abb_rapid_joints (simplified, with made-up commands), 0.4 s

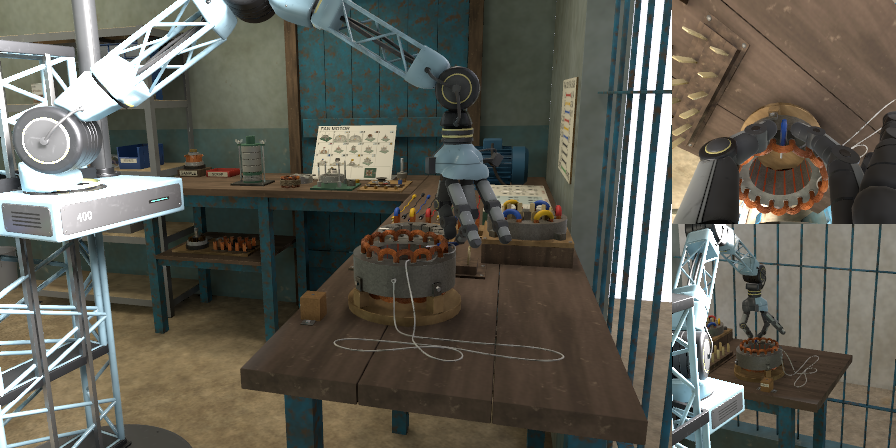R joints -30 49 -17 75 16 57 57, 824 293 141, 1 0 -100, 67 -74 0, 18, tips 0 -22 176, 30 124 157, 0 20 178, -30 123 159. Torso joints 498. Base. Camera 1075 -780 406, -42 88 -22, 90 43 -3
MoveAbsJ [-29.7,49.5,-16.9,74.9,16.1,57.2,57.4], v10, fine, tool0;
g_MoveTo 18.2;
Set_thumb [0.0,-21.9,176.2];
Set_index [30.3,124.3,157.2];
Set_middle [0.0,19.6,178.0];
Set_ring [-30.3,123.0,158.6];
Set_torso [497.5];
Set_base [0.0,0.0,0.0];

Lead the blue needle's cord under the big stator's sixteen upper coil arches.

MoveAbsJ [-29.8,50.4,-17.0,75.4,16.4,56.0,58.3], v40, fine, tool0;
g_MoveTo 7.9;
Set_thumb [0.0,-15.9,176.2];
Set_index [30.3,124.4,157.1];
Set_middle [0.0,14.6,178.0];
Set_ring [-30.3,125.1,157.2];
